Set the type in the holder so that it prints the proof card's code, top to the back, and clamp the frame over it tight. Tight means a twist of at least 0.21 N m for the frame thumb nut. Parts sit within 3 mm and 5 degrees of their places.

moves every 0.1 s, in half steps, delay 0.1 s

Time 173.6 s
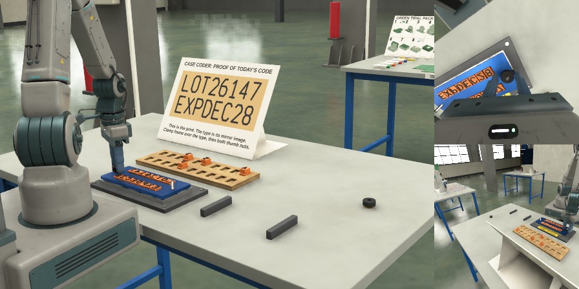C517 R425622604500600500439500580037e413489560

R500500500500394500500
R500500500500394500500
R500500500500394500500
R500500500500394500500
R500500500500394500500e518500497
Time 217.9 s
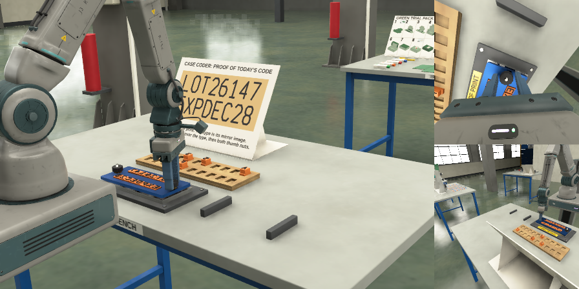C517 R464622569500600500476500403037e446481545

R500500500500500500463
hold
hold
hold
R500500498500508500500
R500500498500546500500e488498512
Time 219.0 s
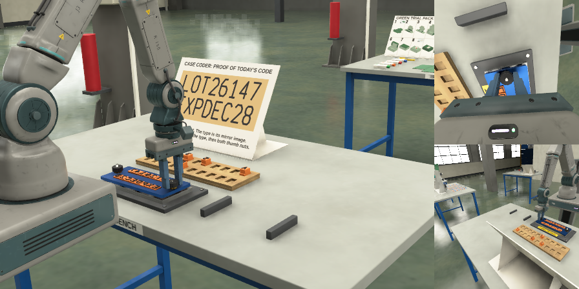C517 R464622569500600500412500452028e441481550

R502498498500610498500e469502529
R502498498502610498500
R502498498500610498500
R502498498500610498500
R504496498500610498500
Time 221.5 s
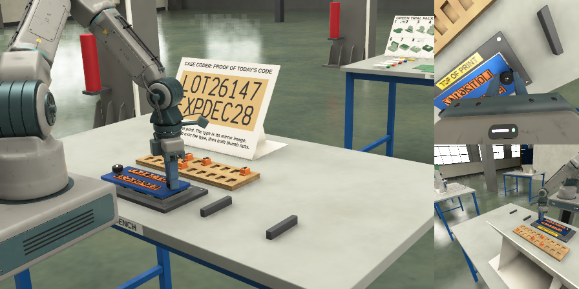C517 R464623569499600500513500401028e404503586

R504490500500524498500
hold
hold
R504490500500498498514
R504490500500498498509
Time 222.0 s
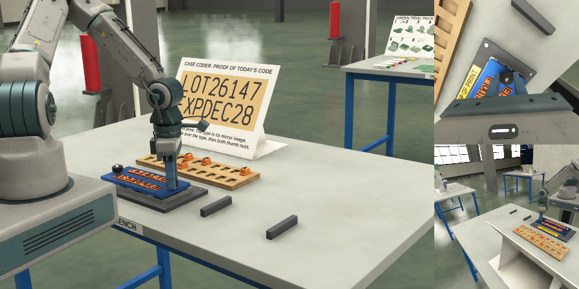C517 R464623569499600500494500400031e404503587

R500496500
R498502500
R498502500500476500500
R500500498500434500500
R502500498498404500500
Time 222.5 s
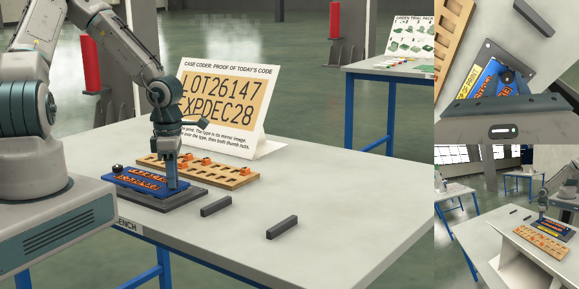C517 R464622569500600500507500400037e405501585

R500500500498392500500e515480483
R498500500498392500500
R500500498498392500500
R500500500498392500500
R500500500498392500500e523478479
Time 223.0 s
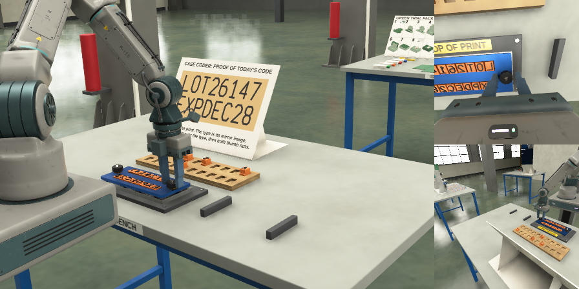C517 R464622569500600500587500451037e411495580

R500498500498392500500
R500500500498392502500
R502500498498392502500
R500500498498392500500e529480473
R498500500498394500500
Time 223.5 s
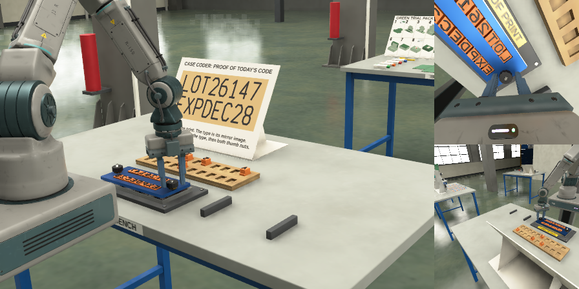C517 R465622569500600500592500538037e417490574

R498500500498394502500
R502500500500392502500
R502500498500392500500e531484471
R500500498498392500500
R498500500498392500500
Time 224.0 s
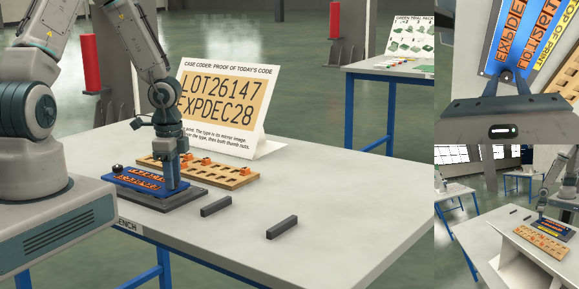C517 R464622569500600500508500600037e426484565

R500500502498392502500
R500500500498394502500
R498500500498394500500
R500500500500392500500
R500500498500392502500
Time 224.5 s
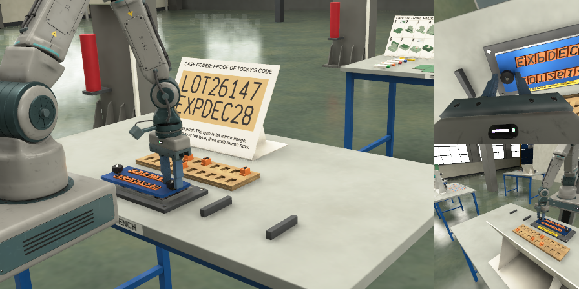C517 R464622569500600500421500561037e434482558

R500500498500394500500
R498500500498394500500
R498500500498392500500
R500500500500392500500e519498481
R500500500500394502500
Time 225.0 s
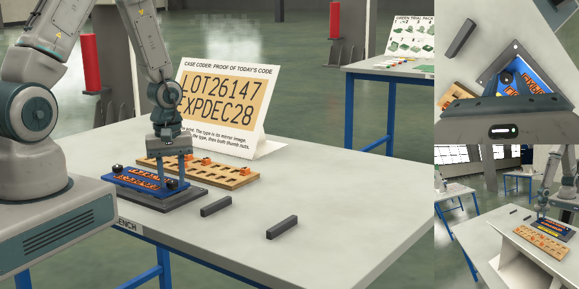C517 R464622569500600500403500475037e439481552

R500500500500394500500
R500500500500394500500
R500500500500416500500
R500500500500458500500
hold
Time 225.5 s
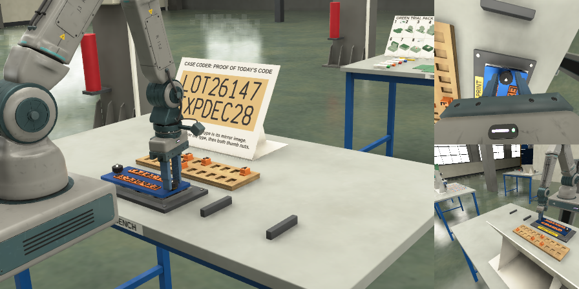C517 R464622569500600500462500407037e445481547

hold
hold
R500500500500502500463
hold
hold
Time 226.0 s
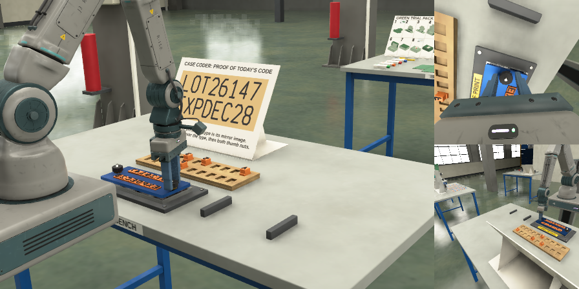C517 R464622569500600500467500406031e445481547

hold
R500500498500524500500
R500500498500568500500
R500500498500600500500
R500500498500610500500
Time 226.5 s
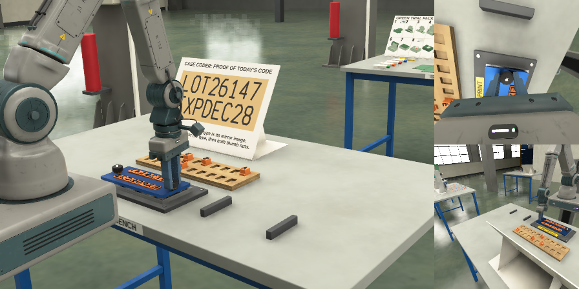C517 R464622569500600500439500421028e443481549

R500498498500610500500
R500498498500610500500
R502498500502610500500e471504525
R502498500502610500500
R502498500502610498500
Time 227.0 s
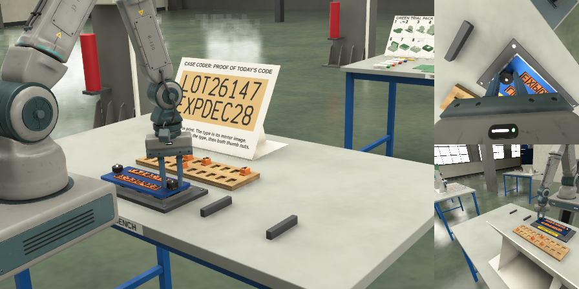C517 R464622569500600500400500501028e438481554

R502498500502610498500
R504498500502610498500
R504496500502610498500
R504496498502610498500
R504496498502610498500
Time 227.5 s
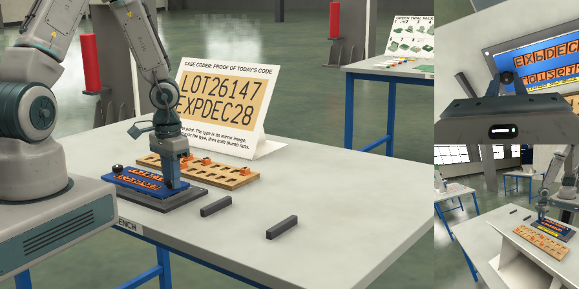C517 R464622569500600500448500585028e430483561

R504496498502610498500
R504496498502610498500
R506496498502610498500e463516531
R506494498502610496500
R506494498502610496500
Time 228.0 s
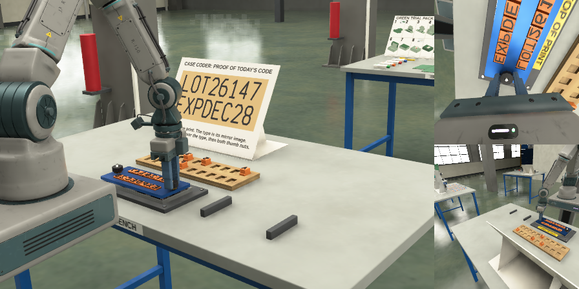C517 R464622569499600500554501584028e420488571

R506494498502610496500
R506494498502610496500
R504494498502610496500
R504494498502610496500e465520527
R504492498502610496500
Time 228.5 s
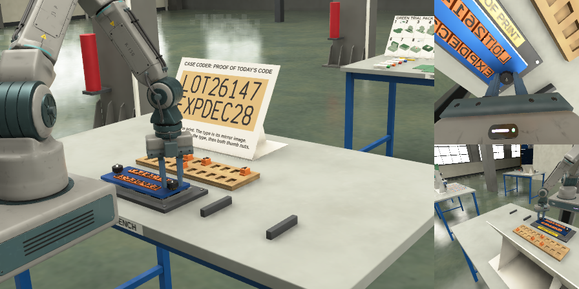C517 R464623569499600500600501509028e414492577

R504492498502610496500
R504492498502610498500e469522519
R504492498502610498500
R504492500500610498500
R504492500502610498500
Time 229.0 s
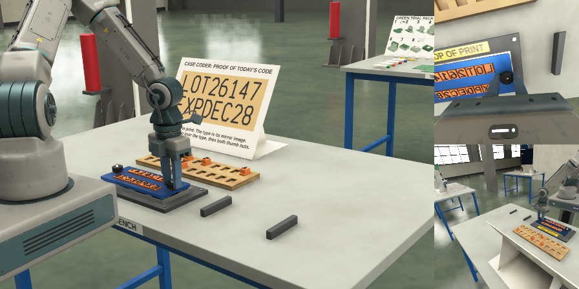C517 R464623569499600500552501415028e406500584

R504492500502610498500e474520515
R502492500502586498500e478516513
R502492500502544498500
hold
hold
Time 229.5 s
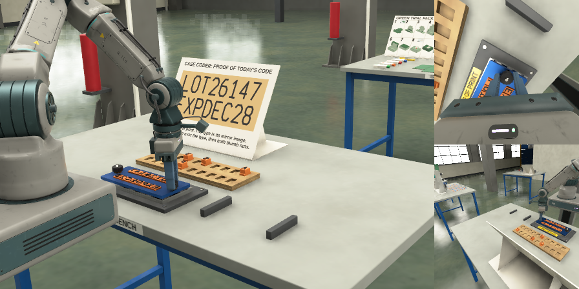C517 R464623569499600500485500401028e403504587

R502492500500500498515
R502492500500500498509
R502492500
hold
R500500500500492500500
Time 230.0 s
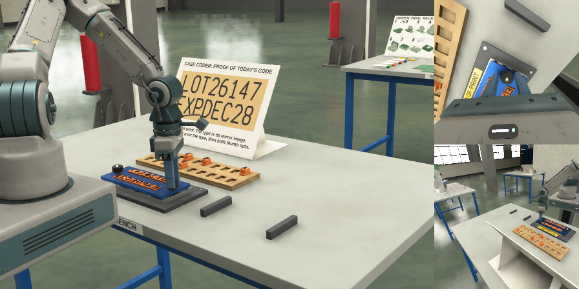C517 R464622569500600500484500401037e402503587

R498500500500456500500
R498500498498416502500
R500500498498398500500
R502500500498402500500e518482485
R500500500498438500500
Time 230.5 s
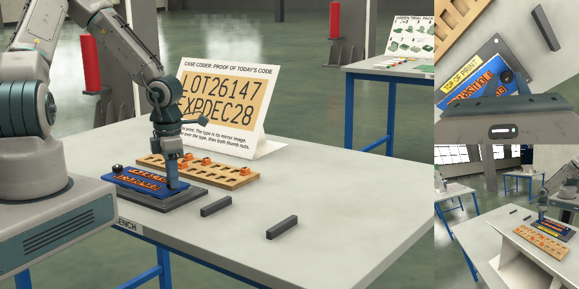C517 R464622569500600500534500406037e405500584

R500500500500476500500
hold
hold
R500500500500502500463
hold
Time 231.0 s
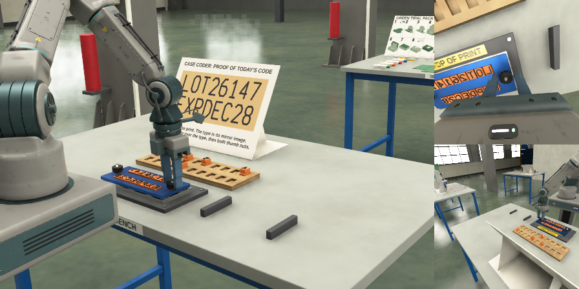C517 R464622569500600500559500419037e407498583

hold
hold
R502500498500506500500
R502500498500544500500
R502500498500584500500e480520515
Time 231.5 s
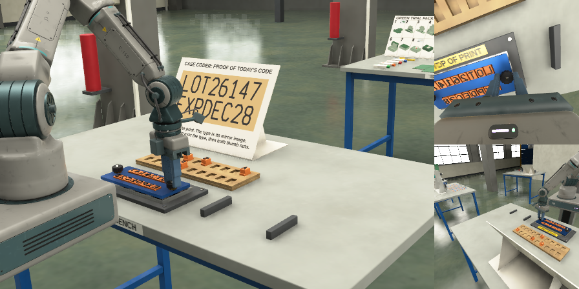C517 R464622569500600500558500418028e407498583

R502500500502604500500
R502498500502600500500
R502498500502564500500e490512510
R502498502502524498500
R502498502502506498500
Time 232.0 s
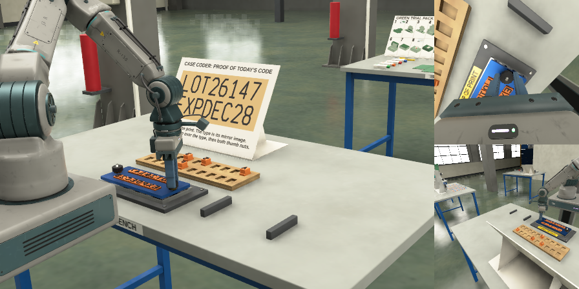C517 R464622569499600499487499401028e403503587

hold
hold
R502498502502500500514
R502498502502500500509
R500500500
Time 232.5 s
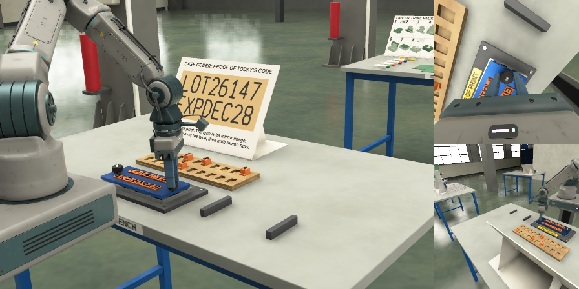C517 R465622569499600499485499401040e403503587

hold
R498500500500492500500
R500500500500456500500
R500500500500418500500e512484490
R500500498498398500500
